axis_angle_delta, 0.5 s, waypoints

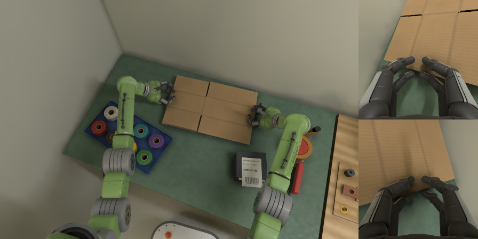R 746 -181 885, 43 50 -75, 90 -24 35, 14, tips 18 -15 147, 18 15 146, -18 15 147, -18 -9 144. L 746 220 915, 42 -51 -75, -91 -24 -35, 14, tips 18 15 146, 18 -15 146, -18 -15 146, -18 10 144. Base. Camera 195 -40 1901, 40 17 -90, 26 -96 -6

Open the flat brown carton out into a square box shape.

right position: 0.1 1.6 0.0; rotation: 1.00 -0.03 -0.01 8.4; gripper: 1.4; thumb: 0.0 -0.1 0.0; index: 0.0 0.0 0.1; middle: 0.0 0.0 0.0; ring: 0.0 -1.7 0.6
left position: 0.1 -0.1 6.2; rotation: -1.00 0.00 0.00 11.0; gripper: 1.4; thumb: 0.0 0.0 0.0; index: 0.0 0.0 0.0; middle: 0.0 0.0 0.0; ring: 0.0 1.4 0.5
base: 0.0 0.0 0.0
